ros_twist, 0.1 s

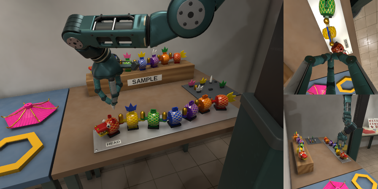R 131 431 907, 0 -2 -100, -91 41 0, 3, tips 0 -9 152, 10 6 152, -8 5 152. Base. Camera -329 230 1187, 86 18 -47, 18 -98 -5

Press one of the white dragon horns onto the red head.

twist: {linear: {x: -0.050, y: 0.033, z: -0.018}, angular: {x: 0.01, y: -0.03, z: 0.03}}
gripper: {position: 0.015}
thumb: {thumb_x: 0.000, thumb_y: 0.000, thumb_z: 0.000}
index: {index_x: 0.000, index_y: 0.000, index_z: 0.000}
middle: {middle_x: 0.000, middle_y: 0.000, middle_z: 0.000}
cmd_vel: {linear: {x: 0.000, y: 0.000}, angular: {z: 0.00}}
